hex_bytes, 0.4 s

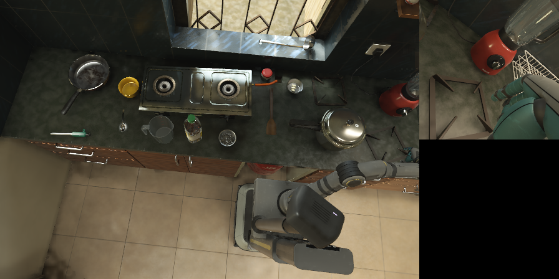R 911 1188 289, 0 100 0, 49 0 87, 60, tips 12 -10 103, 13 89 104, 5 37 62. Base. Camera 1402, 1 95 30, 100 -1 0

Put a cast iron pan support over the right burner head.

8038038008008008004198008008008008008008008008007FF68F7FE
